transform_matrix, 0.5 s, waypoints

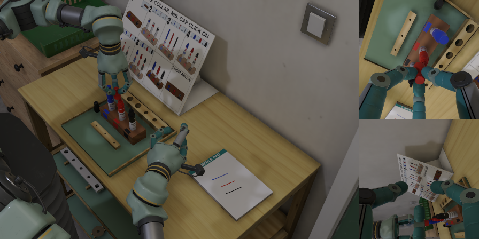R 513 -195 209, 85 51 -16, -38 36 -85, 39, tips 0 -28 146, 24 14 146, -24 14 146. L 510 81 182, 0 0 -100, 51 86 0, 9, tips 0 13 146, 10 -6 146, -12 -7 145. Base. Camera -2 -765 1065, 47 51 -72, 74 -67 1
right matrix: 0.381 -0.375 0.845 0.513 -0.780 0.360 0.511 -0.195 -0.496 -0.854 -0.156 0.209; gripper: 0.039; thumb: 0.000 -0.028 0.146; index: 0.024 0.014 0.146; middle: -0.024 0.014 0.146
left matrix: -0.858 0.513 -0.004 0.510 0.513 0.858 0.001 0.081 0.004 -0.002 -1.000 0.182; gripper: 0.009; thumb: 0.000 0.013 0.146; index: 0.010 -0.006 0.146; middle: -0.012 -0.007 0.145
base: 0.000 0.000 0.000

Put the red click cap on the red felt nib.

right matrix: 0.381 -0.376 0.845 0.513 -0.780 0.360 0.512 -0.195 -0.496 -0.854 -0.156 0.209; gripper: 0.040
left matrix: -0.858 0.513 0.001 0.520 0.513 0.858 0.002 0.084 0.000 0.002 -1.000 0.184; gripper: 0.000; thumb: 0.000 0.003 0.141; index: -0.002 0.002 0.139; middle: -0.001 0.000 0.139
